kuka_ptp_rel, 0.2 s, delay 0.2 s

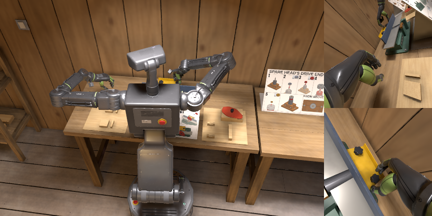R joints 111 39 -126 112 64 -43 63, 489 -122 151, -5 -3 -100, 91 41 -6, 47, tips 15 16 124, 23 78 125, 6 78 126, -10 40 66, -21 39 59. L joints 74 91 -87 104 137 -48 -72, 401 351 169, 13 -23 -97, -48 84 -26, 24, tips 15 -27 124, 21 -66 126, 5 -66 125, -13 -67 121, -27 -68 110. Torso joints 468. Base. Camera -1079 -141 1501, 69 6 -72, 5 -100 -3

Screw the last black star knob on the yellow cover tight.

R: PTP_REL {A1 -3.40, A2 1.95, A3 4.16, A4 -4.07, A5 16.41, A6 0.20, A7 -28.70}
L: PTP_REL {A1 0.04, A2 0.01, A3 0.04, A4 0.09, A5 -0.10, A6 0.01, A7 0.15}
L: GRIP(24.3)
